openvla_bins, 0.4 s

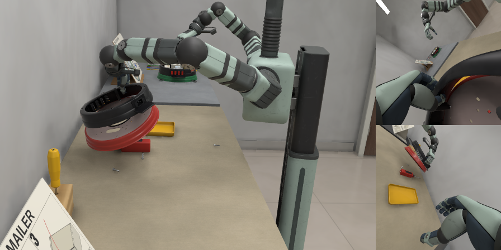R -23 -329 1890, -19 95 23, -79 -1 -62, 60, tips 12 3 105, 17 75 105, 3 75 106, -10 76 102. L -229 -122 1488, -2 84 54, -10 54 -84, 0, tips 11 -35 102, 18 -47 103, 3 -48 103, -10 -46 101. Base. Camera 611, 5 -94 -33

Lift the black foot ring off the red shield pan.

128 128 128 128 128 128 190 128 128 128 128 128 128 128 128 128 128 128 128 145 99 119 172 122 125 0 128 128 128 128 128 128 128 128 128 128 128 128 128 128 128
